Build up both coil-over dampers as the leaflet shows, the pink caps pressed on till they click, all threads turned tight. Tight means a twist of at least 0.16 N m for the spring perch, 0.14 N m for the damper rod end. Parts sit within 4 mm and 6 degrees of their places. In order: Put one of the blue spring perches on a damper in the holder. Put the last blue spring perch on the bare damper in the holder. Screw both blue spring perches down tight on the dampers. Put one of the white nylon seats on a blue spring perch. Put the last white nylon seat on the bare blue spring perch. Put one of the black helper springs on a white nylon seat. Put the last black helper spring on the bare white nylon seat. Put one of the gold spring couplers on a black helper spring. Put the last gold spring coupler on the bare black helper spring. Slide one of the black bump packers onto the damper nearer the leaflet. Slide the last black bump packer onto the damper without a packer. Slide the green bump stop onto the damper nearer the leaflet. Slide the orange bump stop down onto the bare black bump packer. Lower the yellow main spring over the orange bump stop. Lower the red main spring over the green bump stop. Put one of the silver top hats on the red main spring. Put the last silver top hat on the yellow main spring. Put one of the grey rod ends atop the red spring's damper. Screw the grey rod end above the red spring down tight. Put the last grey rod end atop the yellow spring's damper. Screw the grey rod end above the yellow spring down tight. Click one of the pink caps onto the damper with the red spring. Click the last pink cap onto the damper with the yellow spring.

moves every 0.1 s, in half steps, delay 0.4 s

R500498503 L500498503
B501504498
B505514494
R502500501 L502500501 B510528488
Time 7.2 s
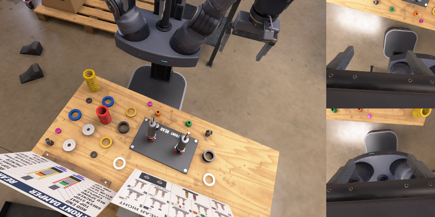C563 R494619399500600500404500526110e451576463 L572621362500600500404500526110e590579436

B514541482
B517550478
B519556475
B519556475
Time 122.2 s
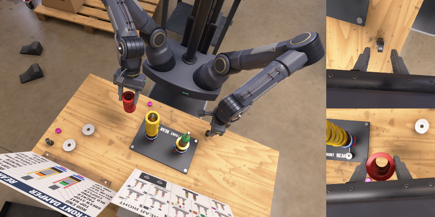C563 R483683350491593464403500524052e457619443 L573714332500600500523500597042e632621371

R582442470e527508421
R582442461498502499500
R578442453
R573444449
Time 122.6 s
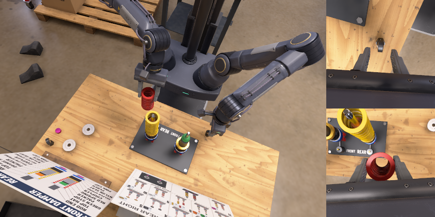C563 R502671347490593464403500525052e461618433 L573714332500600500523500597042e632621371

R572446448
R572446445
R567446441e589522428
R556456430
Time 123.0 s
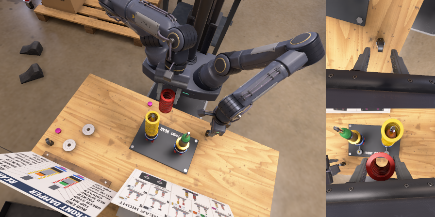C563 R519659338490593465404500526052e469619415 L573714332500600500523500597042e632621371

R539470418
R514486423497502500500
R496500436
R490502465
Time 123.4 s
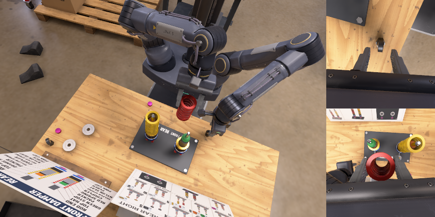C563 R535648322490593465403500526052e492624396 L574714332500600500523500597042e632621372

hold
hold
hold
hold
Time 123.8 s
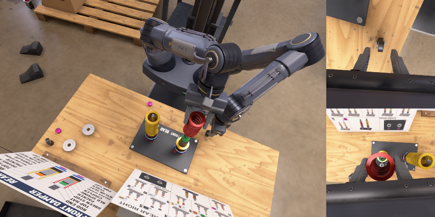C563 R537647309490593465404499527052e505630389 L574714332500600500523500597042e632621372

hold
R497496503
R496496505
hold
R497496503
hold
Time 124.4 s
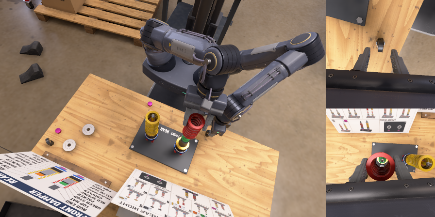C563 R537647309490593464404500527052e506630388 L574714332500600500523500597042e632621372

hold
R499524504
R499554507
R498564506
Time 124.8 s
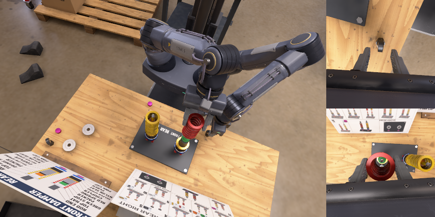C563 R536647309490593464404500527052e505630388 L574714332500600500523500597042e632621372

R501554506e464510493
R501550506
R499548504
R497550503
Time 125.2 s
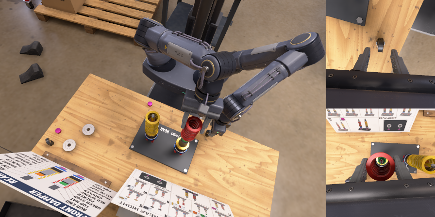C563 R536655309489593464404500527052e500630388 L574714332500600500523500597042e632621372

R499552504
R499560504
R499558504
R497540503
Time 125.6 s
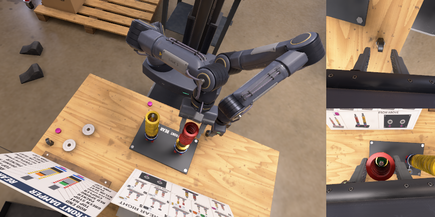C563 R537668309490593464404500527052e492632387 L574714332500600500523500597042e632621372

R497514503500500500519
hold
R500498503
hold
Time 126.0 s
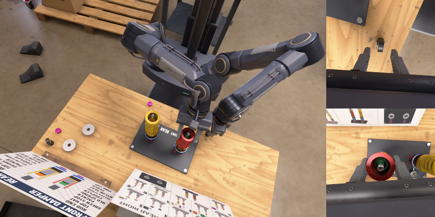C563 R536680309490593464404500527052e489634387 L574714332500600500523500597042e632621372

R500494503
R497474503e503502497
R492452504
R472432508
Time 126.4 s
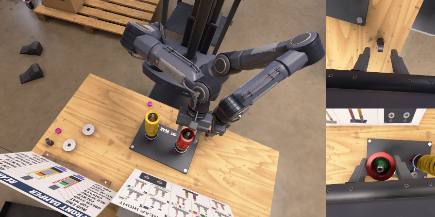C563 R537681309490593464404500527068e488634387 L574714332500600500523500597042e632621371

R450420513
R425436518
R406458523
R396472525e433490540
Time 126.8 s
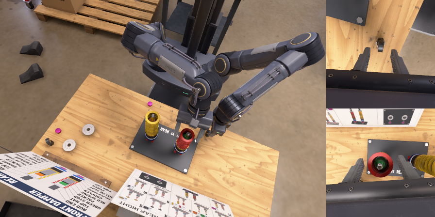C563 R535674309490593464404500527071e489634387 L574714332500600500523500597042e632621371

R392474527500498500500
R392482527
R393490525
R393506525
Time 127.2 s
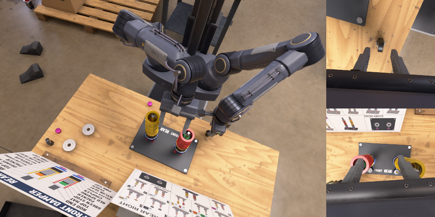C563 R518662313490593464404500527071e481628394 L574714332500600500523500597042e632621371

R396520525502500501503e443506546
R403536523e444512545
R407550521500498500500e449512546
R412562521e453514544
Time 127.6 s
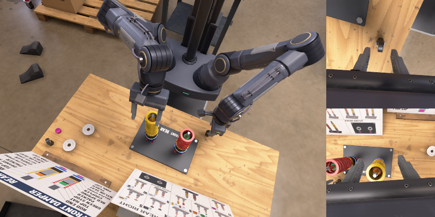C563 R492660319490593464403500526071e465626408 L574714332500600500523500597042e632621371

R421570520
R427578520
R432580519
R433582517
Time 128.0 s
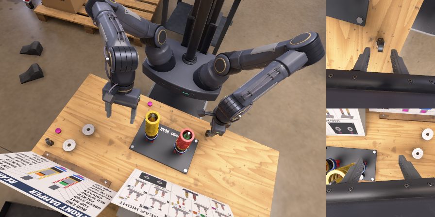C563 R474668323491593464403500525074e456628416 L573714332500600500523500597042e632621371

R431586518e461532519
R432580516500498500500
R432582516
R433582517
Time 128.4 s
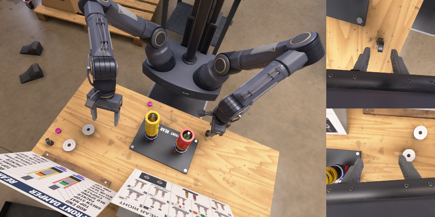C563 R456688327491593464403500525074e446632425 L573714332500600500523500597042e632621371

R435580516
R444570514e472538508
R456558513e476536506
R475530508
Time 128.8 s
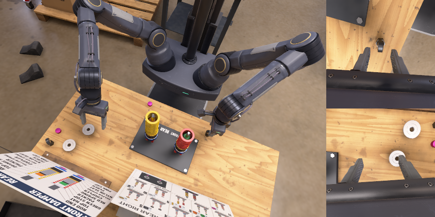C563 R444704330491593464403500524074e440638428 L573714332500600500523500597042e632621371

R492508504
hold
hold
hold
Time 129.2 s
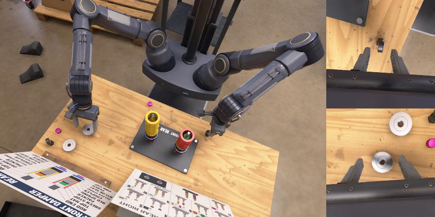C563 R432718332491593464403500524074e434645430 L573714332500600500523500597042e632621372

hold
R503496500
R504496501
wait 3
R502516501
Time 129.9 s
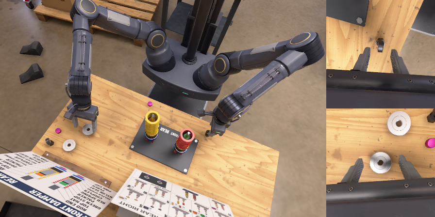C563 R432718332491593464403500524074e434646430 L573714332500600500523500597042e632621372

R502532501
R502540501
R503536500500498500470
R502522501
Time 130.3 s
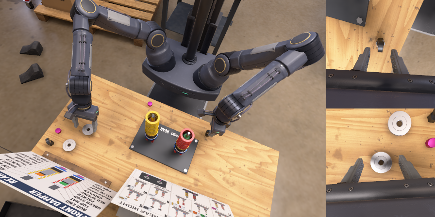C563 R432718332491593464403500524074e434646430 L573714332500600500523500597042e632621372

R500508500
hold
hold
hold
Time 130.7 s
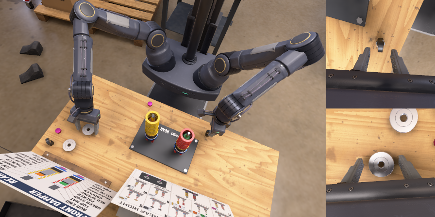C563 R433727332491593464403500523074e433649428 L573714332500600500523500597042e632621372

hold
R502490501
R503478503
R510452501
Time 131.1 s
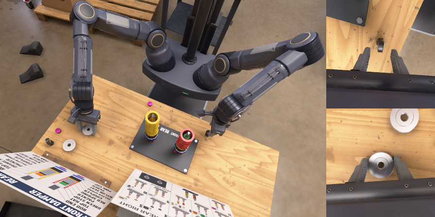C563 R433727332491593464403500523054e433649428 L573714332500600500523500597042e632621372

R521426497e515472504
R538410492500502500500e520468498
R553404489
R563404487
R563406487
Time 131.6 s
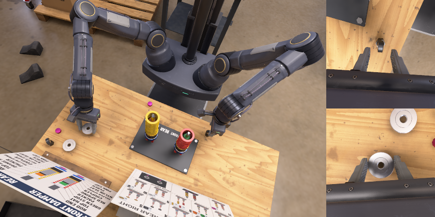C563 R433722332491593464403500523054e434647429 L573714332500600500523500597042e632621372

R566406487e530470483
R564408488e529476480
R563408487e532476477
R564406486500502500500e536476473
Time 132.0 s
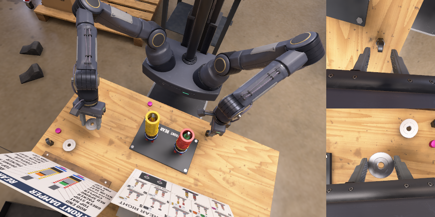C563 R443703330491593464403500524054e440638428 L573714332500600500523500597042e632621371

R567406485e537478468
R566410487e538482467
R568412487e542486462
R574418486e547488456
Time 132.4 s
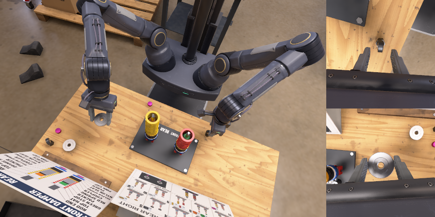C563 R457683327491593464403500524054e446632424 L573714332500600500523500597042e632621371

R584428484500502500500e552490450
R591440482e558492446
R600456479e563496446
R604472478e565500447
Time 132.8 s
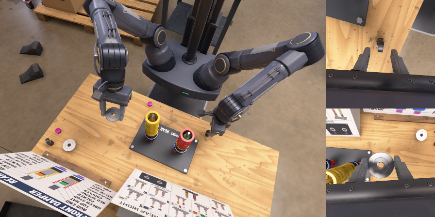C563 R472663323491593464403500525054e455628417 L573714332500600500523500597042e632621371

R609490476e566504448
R606506479e565508453
R606516479e566512456
R608522480497502500500e567514457
